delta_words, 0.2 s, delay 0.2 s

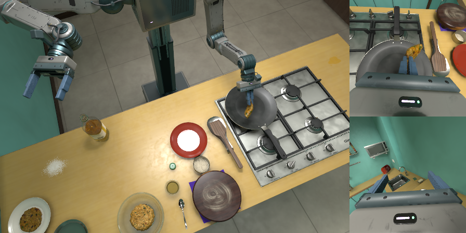R -402 534 315, -18 7 -98, -96 19 19, 110. L 356 1020 531, 17 70 -69, -97 -1 -25, 4. Camera 1167, -4 91 41, 100 4 0

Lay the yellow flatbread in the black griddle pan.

R right 0 tipaway 0 L right 25 down 44 away 52 tipaway 1 ccw 4 open 2
